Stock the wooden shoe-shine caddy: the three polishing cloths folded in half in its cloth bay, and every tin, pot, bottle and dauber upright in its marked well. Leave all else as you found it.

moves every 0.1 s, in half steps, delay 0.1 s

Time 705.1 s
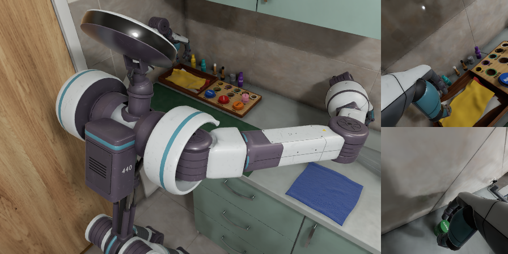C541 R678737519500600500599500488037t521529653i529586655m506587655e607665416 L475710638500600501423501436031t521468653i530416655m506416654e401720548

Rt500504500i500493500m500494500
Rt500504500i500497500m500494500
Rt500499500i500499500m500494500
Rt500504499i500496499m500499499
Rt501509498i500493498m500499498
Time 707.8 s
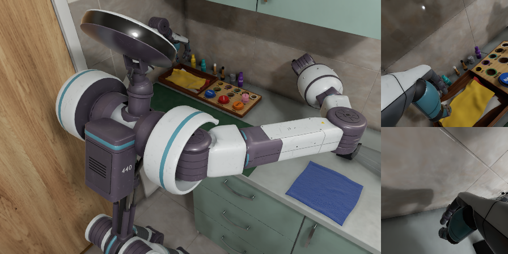C541 R638722539500600500600500508006t522544653i530570655m506572655e606660421 L475710638500600500423501436031t521468653i530416655m506416654e401720548

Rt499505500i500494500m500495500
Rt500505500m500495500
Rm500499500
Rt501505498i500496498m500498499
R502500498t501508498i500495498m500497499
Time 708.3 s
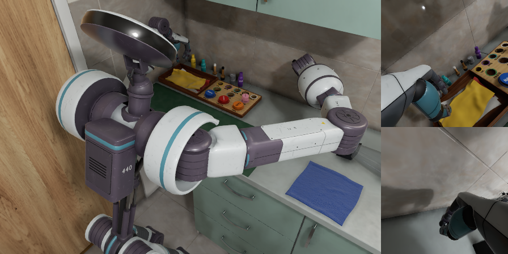C541 R639722539500600500600500509000t521549654i530565655m506566655e606660420 L475710638500600501423501436031t521468653i530416655m506416654e401720548

R507500495500502500500t501510497i500494497m500496499
R514500492t501506498i500496498m500499499
R518500491500504500500t500502499i500499499m500501500
R520502490500504500500t500495500i500504500m500506501
R523502488500504500500t500497501i500502500m500503501
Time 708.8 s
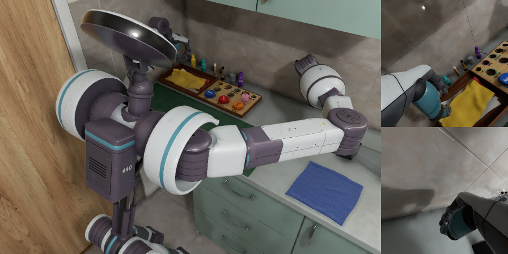C541 R642723537500600500600500506000t521551653i530566655m506564653e607660420 L475710638500600501423501436031t521468653i530416655m506416654e401720548

R527502487500506500500t500495501i500505500m500506501
R527502487500506500500t500498500i500502500m500502500
R527502487500506500500t500495500i500505500m500505500
R527502487500506500500t500499500i499500500m500501500
R529502487500506500500t500496500i500503500m500503500
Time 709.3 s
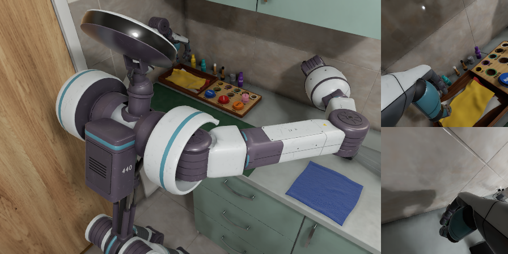C541 R649723534500600500600500501006t521545653i530571655m506571654e607660418 L475710638500600501423501436031t521468653i530416655m506416654e401720548

R529504487500504500500t500499500i500501500m500501500
R529504485500506500500t500495500i500505500m500504500
R530504483500506500500t501499500i500501500m500501500
R531506486500506500500t501496500i500504500m500504500
R534508484500506498500t500499500i500501500m500501500
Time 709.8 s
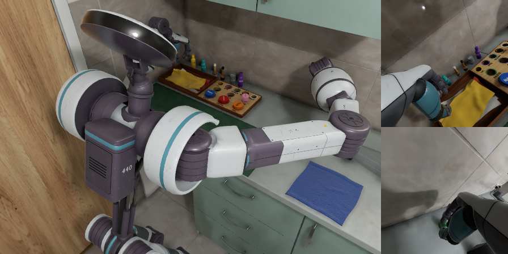C541 R657724530500600500600500496013t521541653i530574655m506574654e607660417 L475710638500600501423501436031t521468653i530416655m506416654e401720548

R534508482500506498500t500496500i500504500m500504500
R534510482500508500500t500499500i500501500m500501500
R534510484500508500500t500496500i500504500m500504500
R531510486500506500500t500499500i500501500m500501500
R525508486500504498500t500496500i500504500m500504500
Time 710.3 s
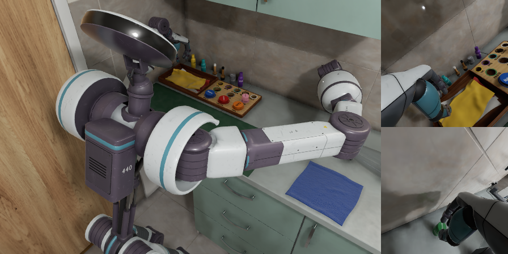C541 R667727525500600500599500489021t521537653i530579655m506579654e607661417 L475710638500600501423501436031t521468653i530416655m506416654e401720548

R518506491500504498500t500494500i500506500m500506500
R509504494t500490500i500510500m500510500
Rt500491500i500509500m500509500
hold
R500500500
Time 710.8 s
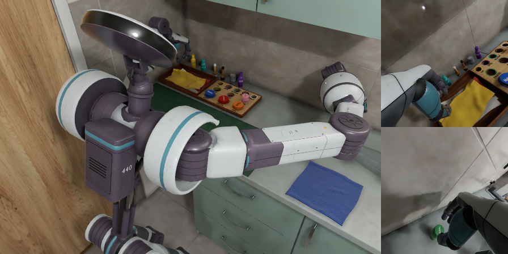C541 R669728523500600500599500487042t521527653i530589655m506589654e607662416 L475710638500600501423501436031t521468653i530416655m506416654e401720548

hold
hold
R500510500
R500520500
R500528500
R500530500
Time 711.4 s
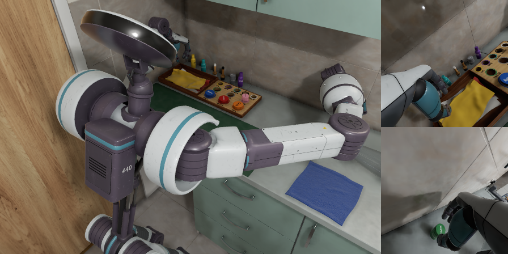C541 R669731523500600500599500487044t521526653i530590655m506590654e607663417 L475710638500600501423501436031t521468653i530416655m506416654e401720548

R500532500
R500530500
R500528500
R500524500
R500514500
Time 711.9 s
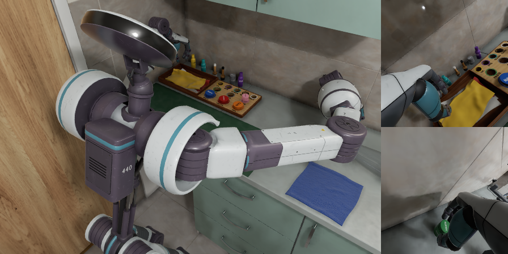C541 R669739523500600500599500487044t521526653i530590655m506590654e606667418 L475710638500600501423501436031t521468653i530416655m506416654e401720548

hold
hold
Rt500504500i500498500m500498500
Rt500507500i500495500m500495500
hold
Rt500505500i500495500m500495500
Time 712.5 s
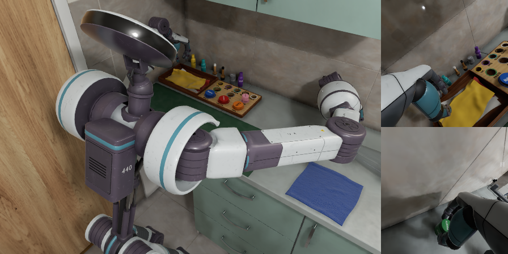C541 R669740523500600500599500487036t521531653i530587655m506587654e606667418 L475710638500600501423501436031t521468653i530416655m506416654e401720548

Rt500504500i500495500m500495500
Rt500499500i500499500m500495500
Ri500501500m500495500
Rt501504499i500497499m500499499
Rt501512497i500492498m500499499
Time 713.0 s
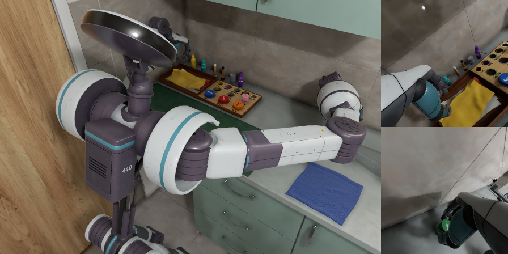C541 R669740523500600500599500487031t521532653i530584655m505581655e606667418 L475710638500600501423501436031t521468653i530416655m506416654e401720548

Rt501514497m500499499
Rt501513497i500492498m500497499
Rt501513497i499491498m501496499
hold
Rt502514497i499490498
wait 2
Rt502515496m500495498
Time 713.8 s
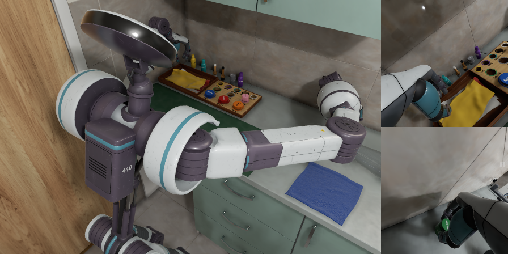C541 R669740523500600500599500487028t521534653i530583655m506582654e606667418 L475710638500600501423501436031t521468653i530416655m506416654e401720548

R500498500i500489497
R500488500
R500476502t502516496
R495472503i499489497
R489476504
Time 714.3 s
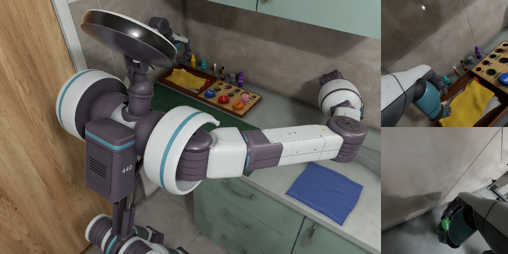C541 R669737524500600500599500487027t521535653i530583655m506581654e606666417 L475710638500600501423501436031t521468653i530416655m506416654e401720548

R478480508500498500500t502517496i499488497
R464480518500496502500m500495498
R444480528498494502500t502518495
R428480535498492500500i500487497
R417484541500492500500
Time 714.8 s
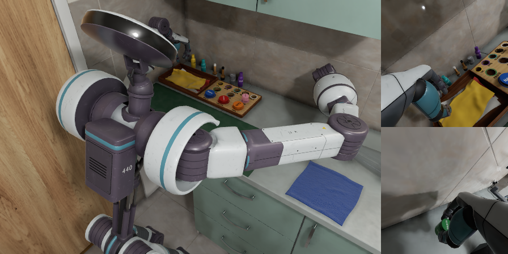C541 R659731528500600500600500491027t521535653i530583655m506581654e607664418 L475710638500600501423500436031t521468653i530416655m506416654e401720548

R415486541500492500500
R419488539500492500500
R425488539500492502500
R427488539500492502500
R427488539500492502500
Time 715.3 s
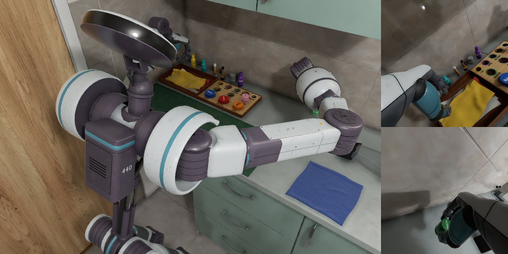C541 R638727539501600500600499498027t521535653i531583655m506581654e605663423 L475710638500600500423500436031t521468653i530416655m506416654e401720548

R427490539500494502500
R427490539500494500500
R427490541498492500500
R425492541498492502500
R427492541500492502500
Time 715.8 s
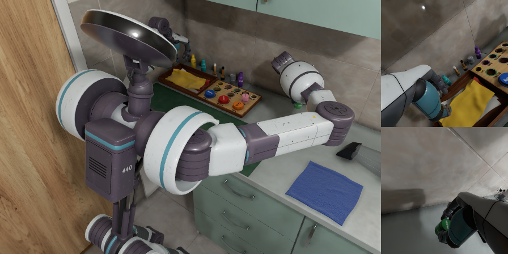C541 R618725550501600500600499505027t521535653i531583655m506581654e602663432 L475710638500600501423500436031t521468653i530416655m506416654e401720548

R429492541500492500500
R427492541500492500500
R427494541500492500500
R427494541500492500500
R427494543500494500500
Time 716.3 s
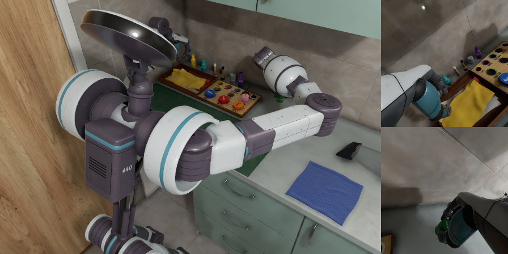C541 R596723562501600500599500513027t521535653i531583655m506581654e596662446 L475710638500600501423500436031t521468653i530416655m506416654e401720548

R427496543500494500500
R429498543500492502500
R429500541500492500500
R429500541500492500500
R427502541502492500500
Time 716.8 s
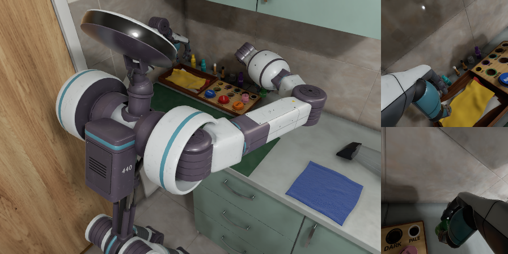C541 R578722573500600500598500519027t521535653i531582655m505582654e590662457 L475710638500600501423500436031t521468653i530416655m506416654e401720548

R427500543502492500500
R427502543500492500500
R429502543500492500500
R429502543500494500500
R429502543500494500500
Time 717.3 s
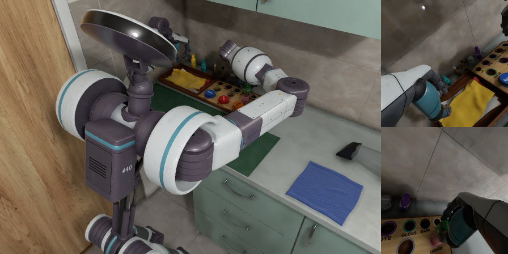C541 R557723586500600500596500527027t521535653i531582655m505582654e577663473 L475710638500600501423500436031t521468653i530416655m506416654e401720548

R430502546502492500500
R428504547502492500500
R423508552500492500500e440510550
R418510556500490500500e431512552
R420514554502490498500
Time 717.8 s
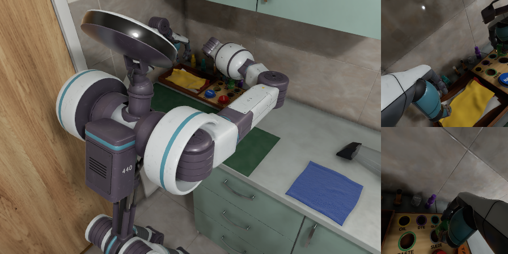C541 R539724598500600499594500533026t521535653i531580654m505583654e565663483 L475710638500600501423500436031t521468653i530416655m506416654e402720548

R432514548502492498500t503517496m501492498
R449520533502494500500
R465520524502496500500
R483520513
R495522505
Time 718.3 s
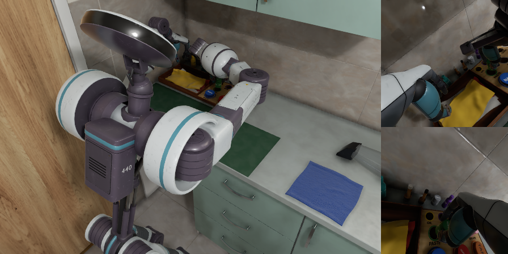C541 R524729608500600500592500539026t523535653i531580654m505583655e550665493 L475710638500600501423500436031t521468653i530416655m506416654e401720548

R498524502
R500522500
R500516498t500517495m501492497
R500510498
R500504500
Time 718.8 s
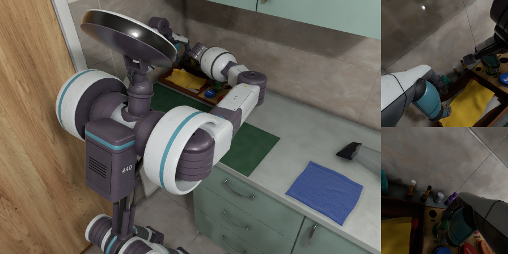C541 R523734608500600500592500539026t522535653i531580654m505583655e548668493 L475710638500600500423500436031t521468653i530416655m506416654e401720548

hold
R500502500
hold
hold
R499500504t500515496i499492497m501494498
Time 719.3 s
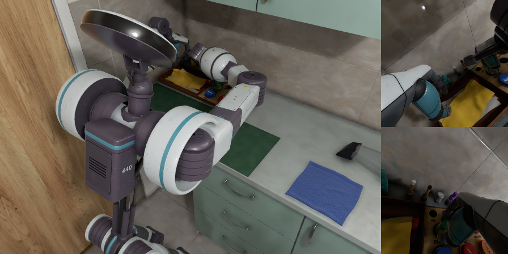C541 R523735608500600500592500539026t522535653i531580654m505583654e548668493 L475710638500600501423501436031t521468653i530416655m506416654e401720548

R497498506t500513497i499493498
R495500505t500512497i499494498m501495498
R498504502t500511497i499494498m501494498
R500508500t500510497i499495498
R500508500
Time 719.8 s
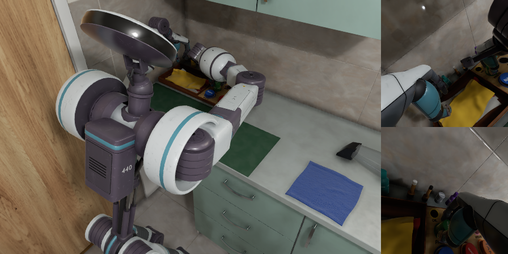C541 R523735609500600500592500539027t522535653i531580654m506583655e547669494 L475710638500600500423501436031t521468653i530416655m506416654e401720548

R500508500t500510498i499495499
R500506500
R500504500
R500502500t500509498i499496499
hold
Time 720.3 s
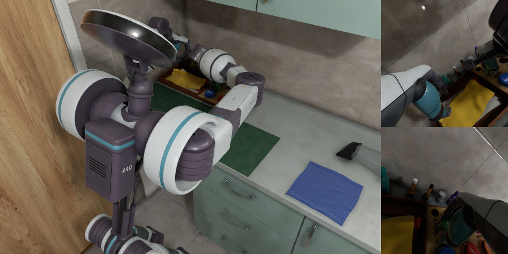C541 R523737609500600500592500539027t522535653i530580654m506583655e547669494 L475710638500600501423501436031t521468653i530416655m506416654e401720548

hold
Rt499509498
hold
hold
R500502500
R500504500
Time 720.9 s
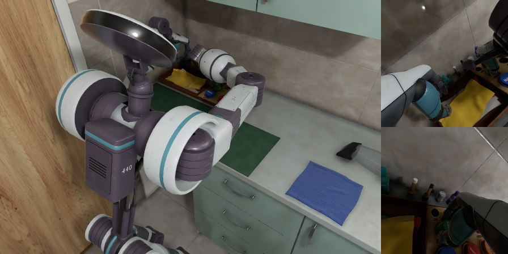C541 R523737609500600500592500539027t521534653i530580654m506583655e547670494 L475710638500600501423501436031t521468653i530416655m506416654e401720548

R500506500
R500506500t500507498i500497499m500496498
Rt500502500i500499500m500499500
Rt500499500i500501500m500501500
hold
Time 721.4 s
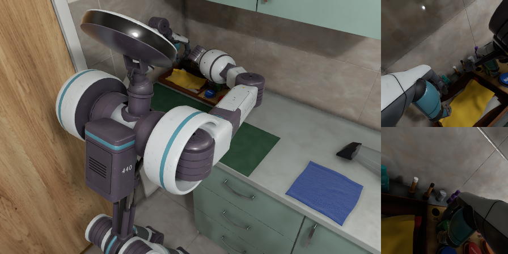C541 R523738609500600500592500539028t521534653i530581654m506583655e546670494 L475710638500600501423501436031t521468653i530416655m506416654e401720548

Ri500501500m500501500
Rt500499500i500501500m500501500
Rt500497500i500503500m500503500
Rt500494500i500506500m500505500
Rt500495500m500504500
Rt500498500m500501500
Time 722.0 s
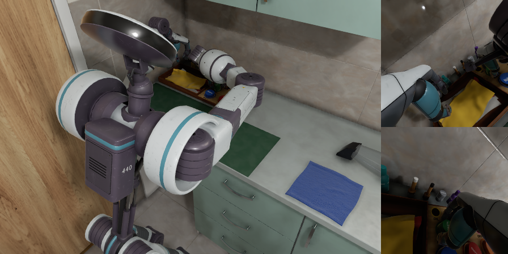C541 R523738609500600500592500539040t521528653i530587654m506589655e546670494 L475710638500600500423501436031t521468653i530416655m506416654e401720548

hold
hold
R500486500 L507500497500502500500
R500470500 L513502496500504500500
R500460500 L520502494500506500500
R502460498 L522502492500508500500
